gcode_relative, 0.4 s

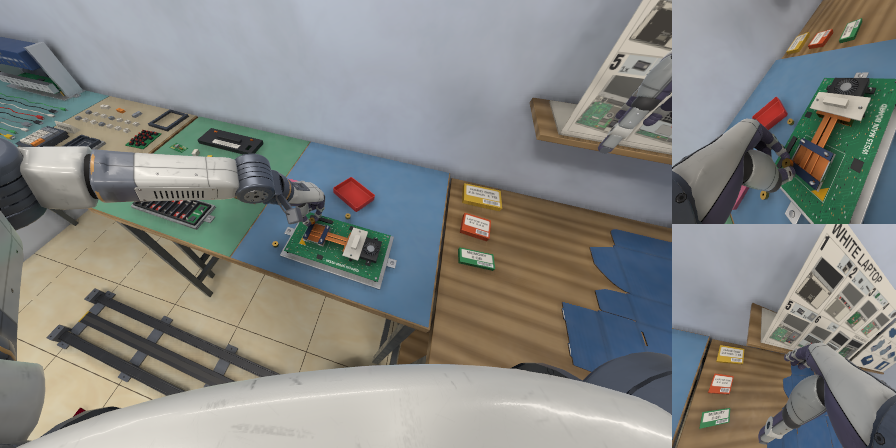R 410 -451 366, 0 0 -100, 62 -79 0, 96, tips 15 -12 123, 21 106 124, 4 106 125, -13 107 122, -28 104 102. L 515 22 60, 0 1 -100, -57 82 1, 2, tips 14 -35 125, 16 -59 126, 6 -45 64, -10 -42 56, -22 -42 51. Base. Head -5 54. Camera 123 -7 573, 59 -5 -81, -9 -100 0

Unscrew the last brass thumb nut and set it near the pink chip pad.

T2 G91 G1 X0.6 Y-0.1 Z0.0 A0.0 B-0.1 C37.8 S0.0
T2 M100 (thumb) -0.4 1.0 -0.1
T2 M100 (ring) -0.9 -1.2 -0.6
